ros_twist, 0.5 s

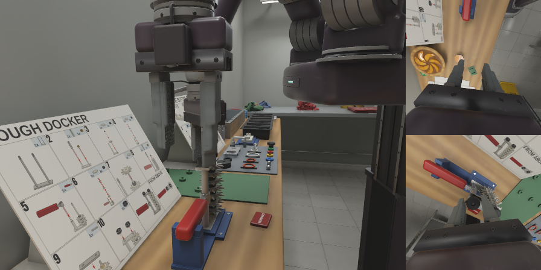R 335 176 169, 0 0 -100, 57 -82 0, 37. L 313 420 263, 0 0 -100, -99 11 0, 42. Base. Camera 246 719 326, 16 -97 -19, -99 -16 -2

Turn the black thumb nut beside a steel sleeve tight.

right_twist: {linear: {x: 0.001, y: 0.001, z: 0.000}, angular: {x: 0.00, y: 0.00, z: 0.01}}
right_gripper: {position: 0.026}
left_twist: {linear: {x: 0.000, y: 0.000, z: 0.000}, angular: {x: 0.00, y: 0.00, z: 0.00}}
left_gripper: {position: 0.042}
cmd_vel: {linear: {x: 0.000, y: 0.000}, angular: {z: 0.000}}
